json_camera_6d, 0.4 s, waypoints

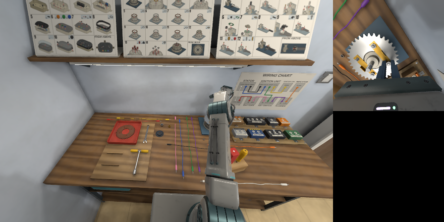R 408 35 961, 0 76 65, 58 -53 61, 12. Base. Head 2 41. Camera 761, 0 -75 -66
{"arm": {"position": [0.408, 0.035, 0.961], "rotation": [-0.813, -0.379, 0.442, 0.583, -0.532, 0.615], "gripper": 0.012}, "base": [0.000, 0.000, 0.000], "head": [0.040, 0.719]}

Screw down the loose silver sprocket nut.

{"arm": {"position": [0.409, 0.035, 0.961], "rotation": [-0.688, -0.472, 0.551, 0.725, -0.450, 0.521], "gripper": 0.000}, "base": [0.000, 0.000, 0.000], "head": [0.040, 0.719]}
